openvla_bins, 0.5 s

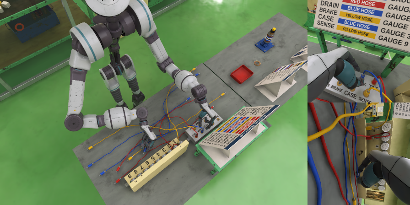R -61 322 1588, -38 91 20, 84 42 -33, 0, tips 15 49 152, 27 75 156, 9 55 79. L 354 164 1593, -26 88 40, -93 -34 14, 14, tips 21 -34 153, 23 -82 155, 9 -54 93. Base. Camera 1580, 0 -48 -88

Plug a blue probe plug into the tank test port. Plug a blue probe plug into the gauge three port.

122 83 96 148 193 131 0 129 133 126 129 124 126 128 129 128 128 128 128 128 128 128 29 128 128 128 128 128 128 128 128 128 128 128 128
